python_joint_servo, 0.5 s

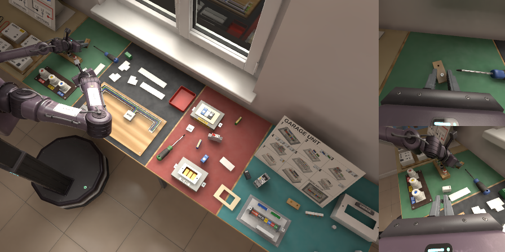R joints 52 88 -83 130 -19 -1 -117, 414 -175 168, 44 62 -65, 82 -58 0, 8. L joints 40 12 -63 62 -4 -38 -124, 681 -4 30, 73 -19 -66, -25 -97 0, 24. Torso joints 807. Base. Camera -200 -992 1508, 36 12 -92, 33 -94 1
right.servo_j([0.900, 1.543, -1.452, 2.271, -0.330, -0.015, -2.043])
right.gripper.move(0.008)
left.servo_j([0.698, 0.208, -1.101, 1.084, -0.064, -0.662, -2.157])
left.gripper.move(0.024)
torso.move(0.807)
base.move(0.000, 0.000, 0.000)

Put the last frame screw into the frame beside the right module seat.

right.gripper.move(0.005)
left.servo_j([0.700, 0.205, -1.100, 1.081, -0.066, -0.664, -2.157])
left.gripper.move(0.018)
